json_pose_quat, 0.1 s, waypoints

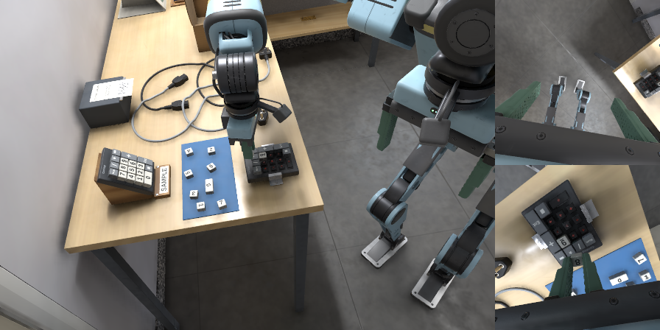R 464 -331 65, 0 0 -100, 79 61 0, 16. L 432 13 271, 0 0 -100, 0 -100 0, 110. Base. Camera 787 105 663, -37 -52 -77, -73 68 -10
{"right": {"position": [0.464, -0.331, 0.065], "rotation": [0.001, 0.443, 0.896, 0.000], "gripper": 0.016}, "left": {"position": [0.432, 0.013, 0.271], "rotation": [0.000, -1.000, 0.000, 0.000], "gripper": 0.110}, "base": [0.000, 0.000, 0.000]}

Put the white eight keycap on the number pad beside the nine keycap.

{"right": {"position": [0.448, -0.308, 0.060], "rotation": [-0.003, 0.322, 0.947, -0.001], "gripper": 0.000}}
